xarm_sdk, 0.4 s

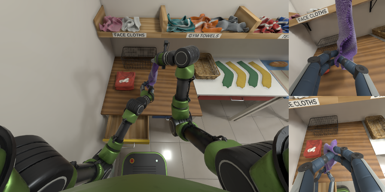R 620 -96 1207, 71 -2 -71, -2 -100 0, 0, tips 0 -15 142, 12 0 146, -12 -3 144. L 582 -19 1040, 97 -1 -22, -9 -93 -35, 0, tips 0 5 144, 12 -5 146, -12 -4 146. Base. Head 0 57. Camera 103 0 1639, 54 0 -84, 0 -100 0
right.set_servo_cartesian([620.2, -95.9, 1206.8, 180.0, -44.9, -1.2])
right.set_gripper_position(0)
right.move_thumb(0.0, -14.6, 141.6)
right.move_index(11.5, -0.4, 145.9)
right.move_middle(-11.5, -2.7, 143.9)
left.set_servo_cartesian([581.9, -19.3, 1039.8, -122.6, -65.4, -60.3])
left.set_gripper_position(0)
left.move_thumb(0.0, 5.2, 144.4)
left.move_index(11.5, -4.8, 146.4)
left.move_middle(-11.5, -3.8, 146.0)
base.move(0.0, 0.0, 0.0)
head.move(0.0, 57.2)

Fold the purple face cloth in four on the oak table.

right.set_servo_cartesian([628.3, -86.4, 1220.8, 180.0, -47.7, -1.3])
right.move_thumb(0.0, 6.9, 130.8)
right.move_index(11.5, -22.0, 132.6)
right.move_middle(-11.5, -19.7, 133.1)
left.set_servo_cartesian([587.7, -33.4, 1039.5, -146.6, -77.9, -33.2])
left.move_thumb(0.0, -23.6, 124.8)
left.move_index(11.5, 19.1, 132.8)
left.move_middle(-11.5, 19.0, 132.6)
